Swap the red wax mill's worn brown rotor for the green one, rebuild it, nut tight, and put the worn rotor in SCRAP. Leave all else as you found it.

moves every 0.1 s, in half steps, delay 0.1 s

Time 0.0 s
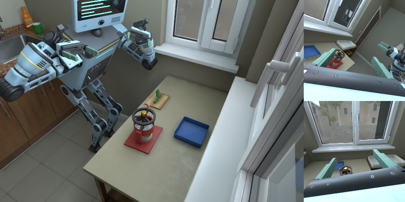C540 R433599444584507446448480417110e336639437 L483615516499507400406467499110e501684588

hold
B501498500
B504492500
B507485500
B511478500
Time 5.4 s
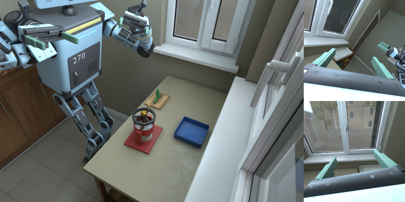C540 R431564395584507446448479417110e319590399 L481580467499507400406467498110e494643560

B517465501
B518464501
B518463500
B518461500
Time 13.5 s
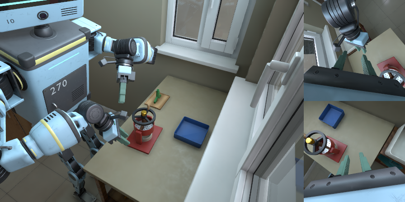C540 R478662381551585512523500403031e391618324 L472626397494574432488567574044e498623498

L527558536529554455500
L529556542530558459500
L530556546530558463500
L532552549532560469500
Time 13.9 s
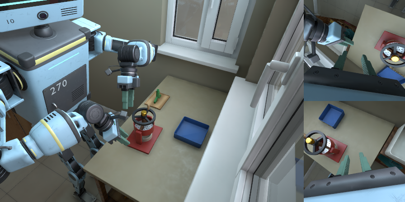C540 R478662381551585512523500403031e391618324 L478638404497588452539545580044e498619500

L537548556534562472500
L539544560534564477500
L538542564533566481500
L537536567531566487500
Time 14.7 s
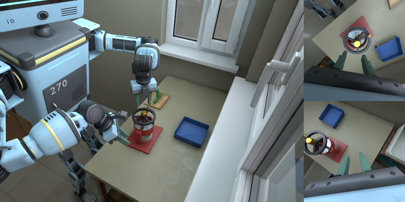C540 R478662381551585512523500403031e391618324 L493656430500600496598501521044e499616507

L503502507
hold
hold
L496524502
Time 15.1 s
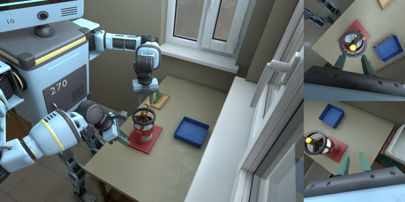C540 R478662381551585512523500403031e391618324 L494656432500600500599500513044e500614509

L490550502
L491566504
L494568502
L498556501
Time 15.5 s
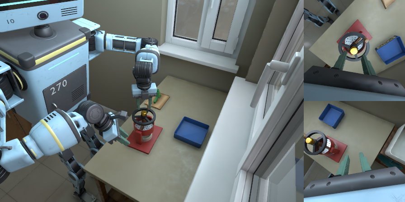C540 R478662381551585512523500403031e391618324 L493665433500600500599500513044e499619510

L500540500
L500520500
hold
hold
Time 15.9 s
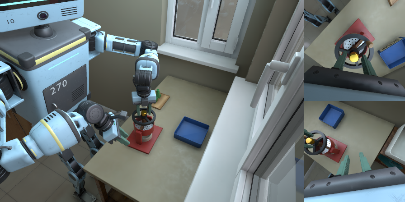C540 R478662381551585512523500403031e391618324 L493674433500600500599500513044e498623510

L500500500500500500460
L500500500500500500460
L500500500500500500460
L500500500500500500472
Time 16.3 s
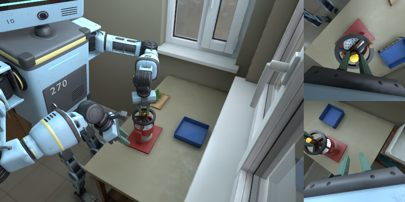C540 R478662381551585512523500403031e391618324 L492674433500600500599500513027e498623510

L500500500500496500500
L500500500500478500500
L500500500500452500500
L502498499501422502500
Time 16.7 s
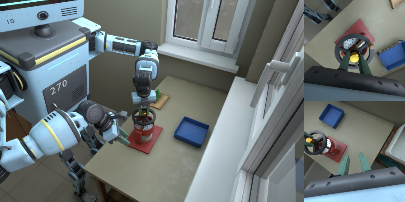C540 R478662381551585512523500403031e391618324 L492674433500600500597500524027e498624510

L502498499501398502500
L502496499500388500500
L502496499500386500500
L502496499498386501500
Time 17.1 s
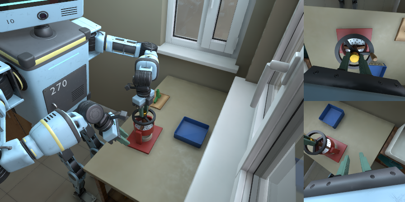C540 R478662381551585512523500403031e391618324 L492674433500600500556500583027e498625510

L502494499498386501500
L503494501498388501500
L503494501498388501500
L503494501500386500500
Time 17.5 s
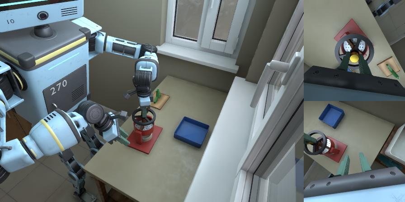C540 R478662380551585512523500403031e391618324 L492674433500600500476500597027e498628510

L503494501500386500500
L501494502500386500500
L501494502500386500500
L501494502500386500500
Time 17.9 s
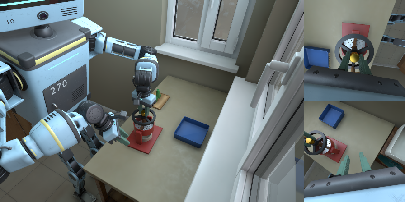C540 R478662380551585512523500403031e391618324 L492674433500600500412500547027e497631509

L501494502500386500500
L501494502500386500500
L501494502498388501500
L501496502498388501500
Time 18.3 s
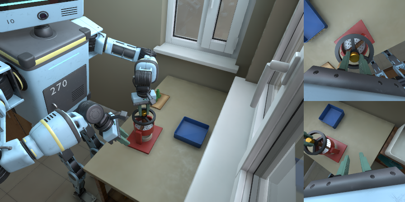C540 R478662380551585512523500403031e391618324 L493674433500600500406500465027e496634509

L501496502500386500500
L501496502501386502500
L501496502500386500500
L501496502500388500500
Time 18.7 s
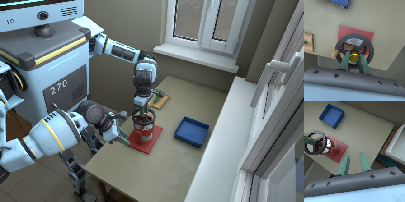C540 R478662380551585512523500403031e391618324 L493674433500600500464500407027e495638508

R500500500 L499496503498388501500
L498496501500388500500
L500496500500388500500
L500496500498386501500
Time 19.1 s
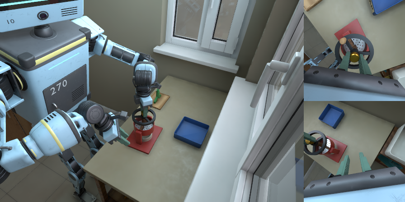C540 R478662380551585512523500403031e391618324 L493674433500600500535500406027e493642507

L500496500500394500500
L500496500500434500500
hold
hold
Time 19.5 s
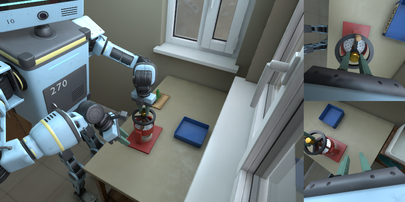C540 R478662380551585512523500403031e391618324 L493674433500600500587500451027e491646505

hold
L500496500500522500510e510480509
L500496500500550500500e522454517
L500498500500580500500e529426522
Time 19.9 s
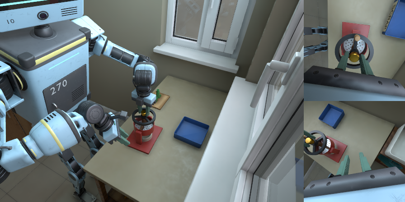C540 R478662380551585512523500403031e391618324 L493673433500600500582500442037e492644506

L500502500500600500500e528424520
L501500502500608500500
L498504501501612502500
L500500500500612500500
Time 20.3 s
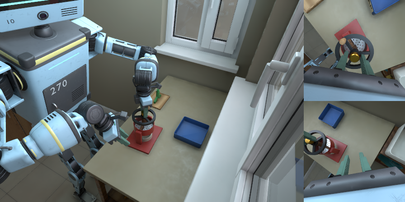C540 R478662381551585512523500403031e391619324 L493674433500600500522500402037e497631509

L500500500499612498500
L500502500500610500500
L500500500500612500500e503480503
L500500500500612500500
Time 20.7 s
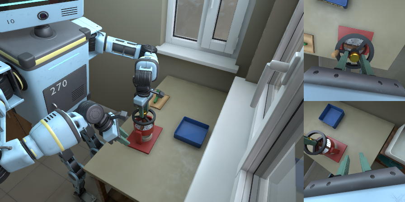C540 R478662381551585512523500403031e391618324 L493674433500600500443500418037e497629510

L500498500500612500500
L500500500500612500500
L502498499499612498500
L500500500500612500500
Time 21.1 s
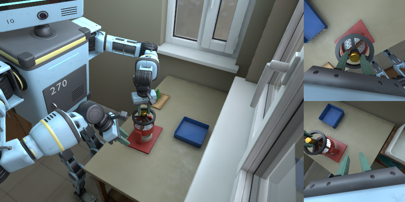C540 R478662380551585512523500403031e391618324 L493674433500600500401500487037e498625510

L500500500500610500500
L500500500500610500500
L500500500499612498500
L500500500499612498500
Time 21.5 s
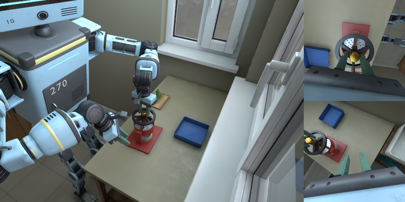C540 R478662380551585512523500403031e391618324 L493674433500600500423500564037e498623510

L500498500500612500500
L500498500502612499500
L500500500502612499500
L499500498500612500500
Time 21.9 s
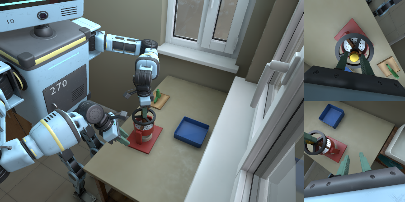C540 R478662380551585512523500403031e391618324 L493674433500600500496500600037e499622510

L500500500500612500500
L500500500499612498500e503486501
L500500500499612498500
L500500500500612500500
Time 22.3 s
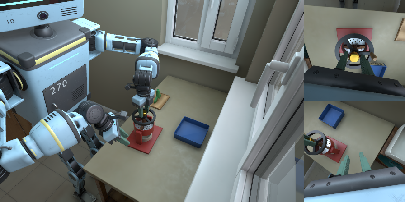C540 R478662381551585512523500403031e391618324 L493674433500600500571500571037e499620510

L500500500502604499500
L500500500502564499500
L500498500500524500500
hold
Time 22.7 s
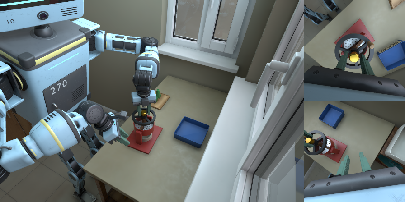C540 R478662380551585512523500403031e391618324 L493674433500600500598500518037e499618510

hold
L500500500500476500463
L500500500500450500500
L500500500500422500500
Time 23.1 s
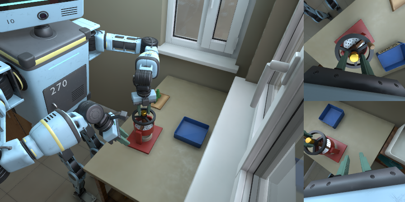C540 R478662380551585512523500403031e391618324 L493674433500600500596500529029e499618510

L500500500500400500500
L500498500500388500500
L500498500498386501500
L500496500498386501500e498500501
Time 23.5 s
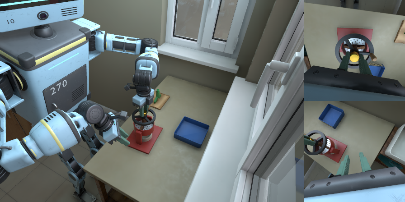C540 R478662380551585512523500403031e391618324 L492674433500600500551500586027e499620510

L500496500499386503500
L500496500499386503500
L500496500500388500500
L500496500500388500500
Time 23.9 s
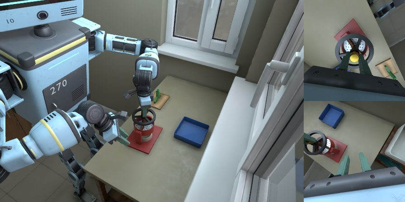C540 R478662380551585512523500403031e391618324 L492674433500600500470500596027e499621510

L500496500498386501500
L501496502500386500500
L501496502500388500500
L501496502500386500500
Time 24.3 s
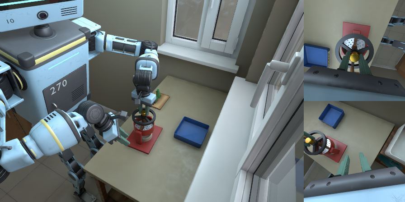C540 R478662380551585512523500403031e391618324 L492674433500600500409500542027e498623510

L500496500500386500500
L500496500500388500500e500504500
L500496500498388501500
L501496502498388501500
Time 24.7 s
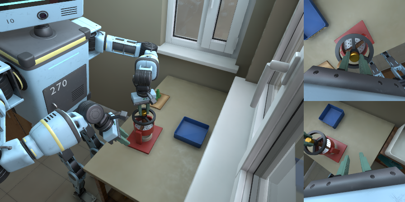C540 R478662380551585512523500403031e391618324 L493674433500600500408500461027e498625510

L501496502499388503500
L501496502501386502500
L501496502500386500500
L500496500500388500500
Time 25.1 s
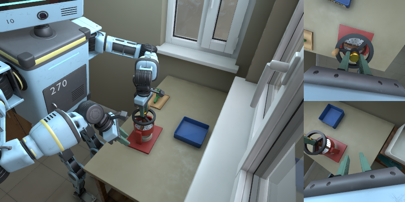C540 R478662380551585512523500403031e391618324 L493674433500600500458500409027e497628510

L501496502500388500500
L501498502500386500500
L501498502500386500500e499508498
L501498502498388501500
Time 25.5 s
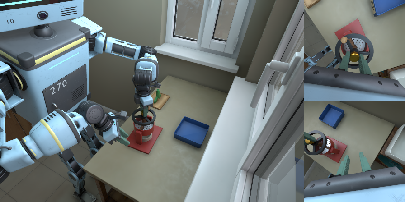C540 R478662380551585512523500403031e391618324 L493673433500600500549500413027e497631509

L501498502498396501500
L501498502500434500500
L501498502500476500500
hold
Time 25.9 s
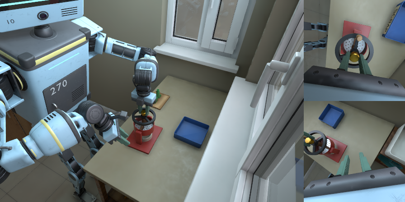C540 R478662380551585512523500403031e391618324 L493673433500600500590500456027e496633509

hold
L501498502502524499510
L501498502502550499509
L500500500500580500500
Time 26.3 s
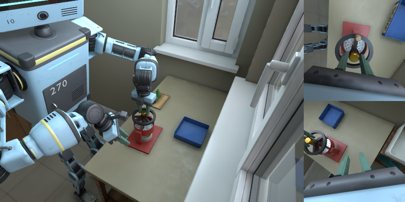C540 R478662380551585512523500403031e391618324 L493673433500600500584500446037e496633509

L500502500500602500500
L500502500500612500500
L498502501500612500500
L500502500500612500500
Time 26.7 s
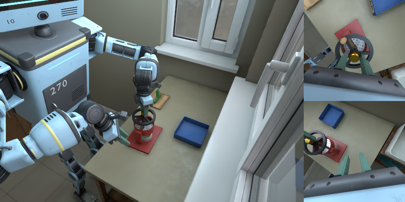C540 R478662380551585512523500403031e391618324 L493673433500600500536500407036e497630509

L500502500499612498500
L500500500499612498500
L500498500499614498500
L499500498502614499500e504480500
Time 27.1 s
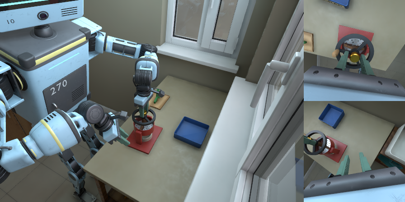C540 R478662380551585512523500403031e391618324 L493674433500600500446500416036e498628510

L500500500502614499500
L500498500500612500500
L500500500500612500500
L500500500499612498500
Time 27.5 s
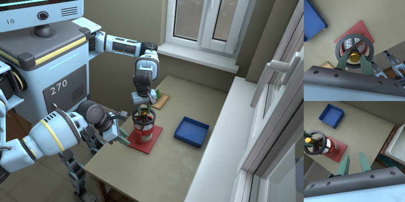C540 R478662380551585512523500403031e391618324 L493674433500600500403500474036e498625510

L500500500499614498500
L500500500500614500500
L500500500500612500500
L500500500500612500500
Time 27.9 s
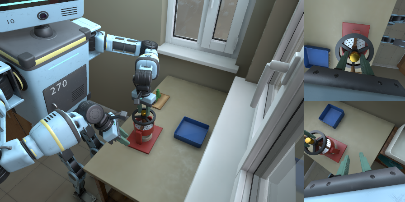C540 R478662380551585512523500403031e391618324 L493674433500600500422500563036e499623510

L500498500500612500500
L500500500502612499500
L500500500501614497500
L500500500499614498500
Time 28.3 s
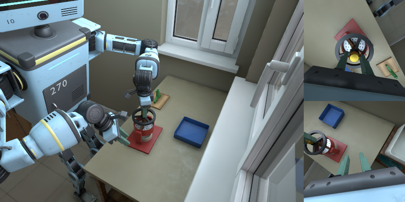C540 R478662380551585512523500403031e391618324 L493674433500600500494500600036e499621510

L500498500500612500500e501484502
L500500500500612500500
L502500499500614500500
L500502500502614499500
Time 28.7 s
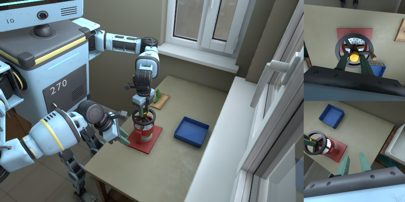C540 R478662380551585512523500403031e391618324 L493674433500600500570500571036e499619510

L500498500499606498500
L500498500500568500500
L500500500
hold
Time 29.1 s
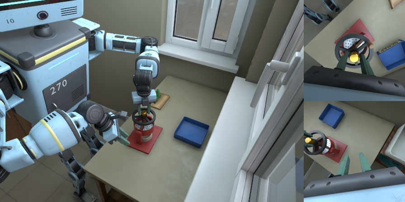C540 R478662380551585512523500403031e391618324 L493674433500600500598500518036e499618510

hold
L500500500500476500464
L500500500500450500500
L500500500500422500500
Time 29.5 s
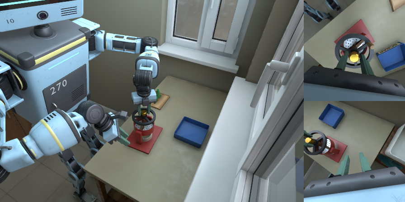C540 R478662380551585512523500403031e391618324 L493674433500600500596500529036e499618510

L500498500500400500500
L500498500500390500500
L501498502500386500500
L500496500498386501500e501500502
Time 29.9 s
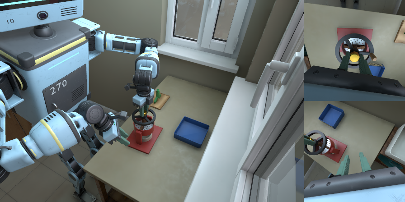C540 R478662380551585512523500403031e391618324 L493674433500600500560500580027e499620510

L500496500498386501500
L500496500498388501500
L500496500498388501500
L500496500498386501500
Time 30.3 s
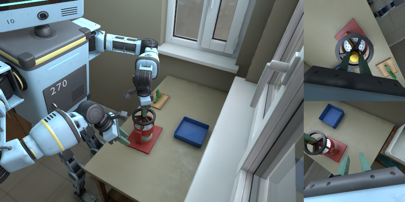C540 R478662380551585512523500403031e391618324 L493674433500600500471500596027e499621510

L500496500498388501500
L500496500498388501500
L500496500500388500500
L500496500500386500500
